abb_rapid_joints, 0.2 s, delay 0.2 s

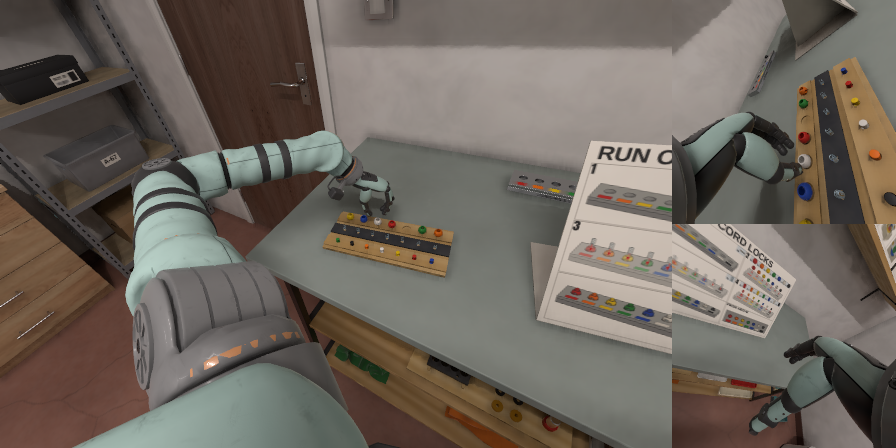R joints 108 83 -68 133 -128 100 -134, 428 -186 278, 0 0 -100, 100 0 0, 81, tips 13 -10 103, 18 89 104, 3 90 105. L joints -27 83 24 102 112 -53 -8, 386 525 52, 0 0 -100, -96 29 0, 20, tips 13 -23 105, 20 -56 106, 6 -55 105. Torso joints 225. Base. Head 62 39. Camera 107 77 514, 26 68 -68, 88 -46 -13
T_ROB_R: MoveAbsJ [107.6,82.9,-68.4,132.5,-127.6,100.1,-134.4], vmax, fine, tool0;
T_ROB_R: g_MoveTo 80.6;
T_ROB_R: Set_thumb [12.6,-10.3,103.3];
T_ROB_R: Set_index [17.8,89.0,104.3];
T_ROB_R: Set_middle [3.4,89.6,105.3];
T_ROB_L: MoveAbsJ [-27.0,82.7,23.6,101.6,111.8,-52.7,-8.4], vmax, fine, tool0;
T_ROB_L: g_MoveTo 20.3;
T_ROB_L: Set_thumb [12.7,-22.7,104.8];
T_ROB_L: Set_index [19.7,-55.6,105.7];
T_ROB_L: Set_middle [5.5,-55.4,105.3];
Set_torso [225.2];
Set_base [0.0,0.0,0.0];
Set_head [62.5,39.4];

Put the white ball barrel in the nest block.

T_ROB_R: MoveAbsJ [107.6,82.9,-68.4,132.6,-127.6,100.1,-134.3], vmax, fine, tool0;
T_ROB_L: MoveAbsJ [-25.4,82.0,22.3,100.7,113.7,-53.9,-11.8], vmax, fine, tool0;
T_ROB_L: g_MoveTo 20.4;
T_ROB_L: Set_thumb [12.8,-22.7,104.8];
T_ROB_L: Set_index [19.6,-55.6,105.8];
T_ROB_L: Set_middle [5.5,-55.5,105.2];
Set_head [62.4,39.4];
